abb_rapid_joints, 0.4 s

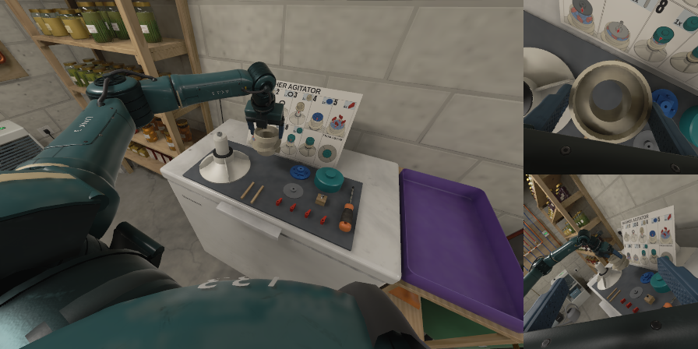R joints 132 98 -120 128 -25 32 -39, 402 -224 1223, 50 86 -7, 79 -49 -36, 110. L joints 94 46 -93 84 -105 77 53, 602 287 1021, 35 9 -93, 23 -97 0, 91. Torso joints 424. Camera 102 38 1355, 63 34 -70, 47 -88 0
T_ROB_R: MoveAbsJ [131.7,98.3,-120.3,127.8,-25.2,32.5,-39.3], vmax, fine, tool0;
T_ROB_R: g_MoveTo 110.0;
T_ROB_L: MoveAbsJ [93.6,46.1,-92.6,84.1,-104.5,77.2,52.9], vmax, fine, tool0;
T_ROB_L: g_MoveTo 91.0;
Set_torso [423.6];

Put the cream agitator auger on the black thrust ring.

T_ROB_R: MoveAbsJ [131.7,98.3,-120.3,127.8,-25.3,32.5,-39.2], vmax, fine, tool0;
T_ROB_L: MoveAbsJ [99.9,56.9,-88.9,88.9,-99.8,84.2,44.4], vmax, fine, tool0;
T_ROB_L: g_MoveTo 81.9;
